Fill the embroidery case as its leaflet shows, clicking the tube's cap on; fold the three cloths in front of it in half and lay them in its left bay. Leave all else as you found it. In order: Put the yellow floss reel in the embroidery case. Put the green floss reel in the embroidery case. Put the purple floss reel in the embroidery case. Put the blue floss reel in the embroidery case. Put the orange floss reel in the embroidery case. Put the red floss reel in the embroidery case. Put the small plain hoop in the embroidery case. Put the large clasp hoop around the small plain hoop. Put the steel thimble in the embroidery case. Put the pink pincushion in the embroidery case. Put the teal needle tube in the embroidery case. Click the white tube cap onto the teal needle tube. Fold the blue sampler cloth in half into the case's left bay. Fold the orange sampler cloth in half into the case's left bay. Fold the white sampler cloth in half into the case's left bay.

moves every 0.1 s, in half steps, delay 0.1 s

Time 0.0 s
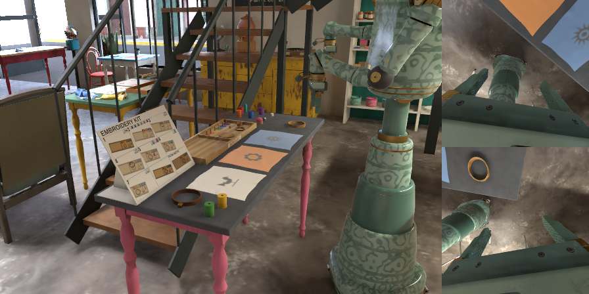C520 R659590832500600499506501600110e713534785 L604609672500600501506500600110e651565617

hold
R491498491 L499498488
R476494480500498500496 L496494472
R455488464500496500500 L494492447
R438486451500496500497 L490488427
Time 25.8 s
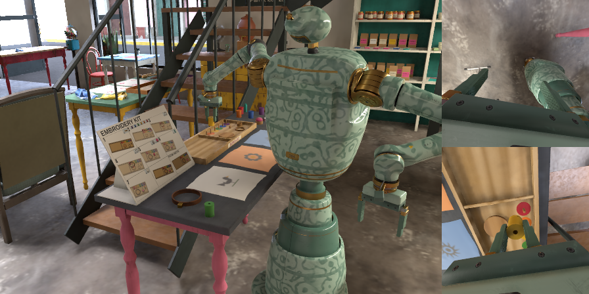C520 R486644749500600499407500538031e544548732 L618658505499600500430500571110e686581520

R527508588500502500500
R523506568
R514504545502502500500
R506500521
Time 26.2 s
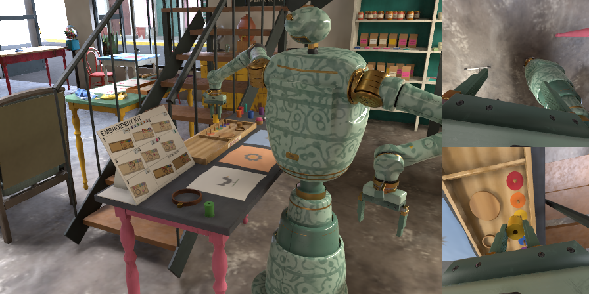C520 R491645767500600499408500539031e545554733 L618657505499600500430500571110e686581521

hold
hold
R500500500
hold
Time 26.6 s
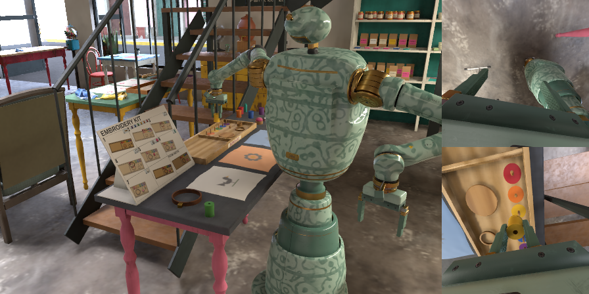C520 R492645770500600500408500539031e545555733 L618657505499600500430500571110e686581521

R498504500
R496508500
R494514502
R492516501
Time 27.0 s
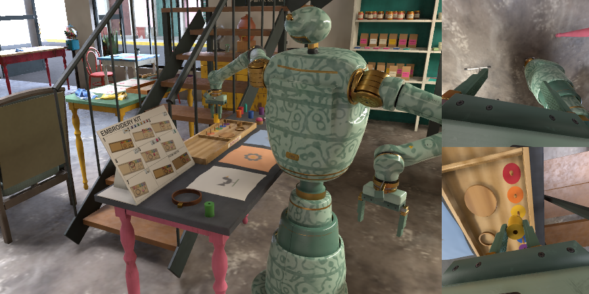C520 R492647770500600500408500539031e544556733 L618657505499600500430500571110e686581521

R490518501
R490518499
R492514499
R496508502
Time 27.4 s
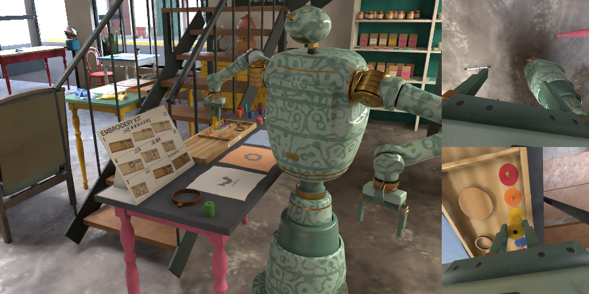C520 R490650770500600500408500539031e542559734 L618657505499600500430500571110e686581521

R498504500
hold
hold
hold
R500502500
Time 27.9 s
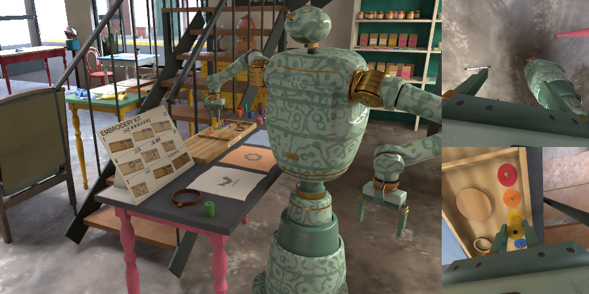C520 R489651770500600500408500539031e541560734 L618657505499600500430500571110e686581521

R500506500
R500508500
R500510500
R500510500
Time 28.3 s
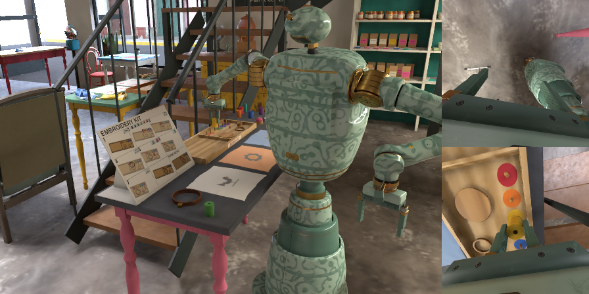C520 R489653770500600500408500539031e541560734 L618657505499600500430500571110e686581521

R500510500
R500510502
R500510500
R502510500
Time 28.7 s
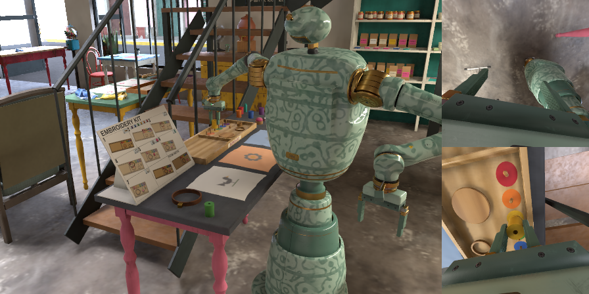C520 R489655770500600500408500539031e540562734 L618657505499600500430500571110e686581521

R502510500
R500510500
R500510500
R500510500
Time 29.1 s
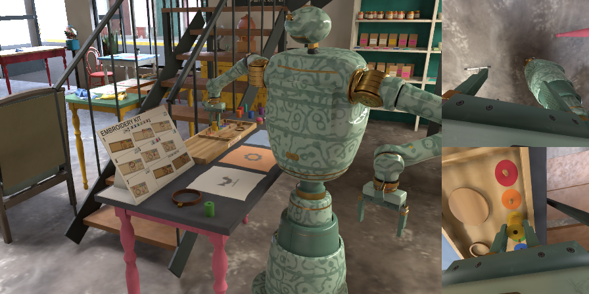C520 R489657770500600500408500539031e540564734 L618657505499600500430500571110e686581521

R500510500
R500510500
R500510500
R500508500
